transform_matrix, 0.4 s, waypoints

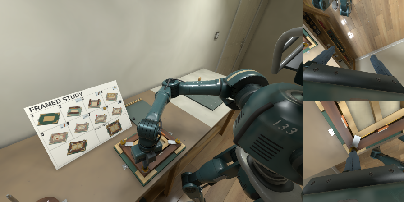R 463 -19 892, 0 -1 -100, -90 -44 0, 0. L 348 290 1056, 0 0 -100, 0 100 0, 110. Base. Camera 482 296 1432, -6 -82 -57, -100 3 6
right matrix: 0.442 -0.897 0.002 0.463 -0.897 -0.442 -0.012 -0.019 0.012 0.003 -1.000 0.892; gripper: 0.000
left matrix: -1.000 0.000 0.000 0.348 0.000 1.000 -0.001 0.290 0.000 -0.001 -1.000 1.056; gripper: 0.110
base: 0.000 0.000 0.000

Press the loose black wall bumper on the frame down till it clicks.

right matrix: 0.441 -0.897 0.002 0.464 -0.897 -0.441 -0.012 -0.019 0.012 0.003 -1.000 0.885
